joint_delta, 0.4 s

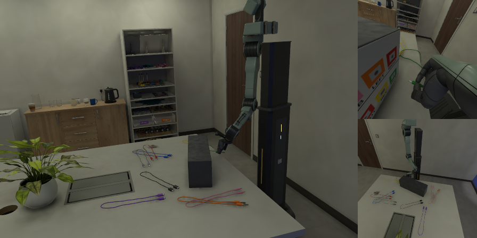R joints -109 0 75 -33 -101 160, 124 330 790, 25 26 -93, 72 -69 0, 0, tips 23 43 129, 25 65 131, 8 54 76, -14 52 67. Torso joints 812. Base. Camera -1241 1668 1574, 78 -57 -26, -60 -80 -5

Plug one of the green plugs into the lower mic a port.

Rt500512494i503486491m500500500r500500500 B500500500
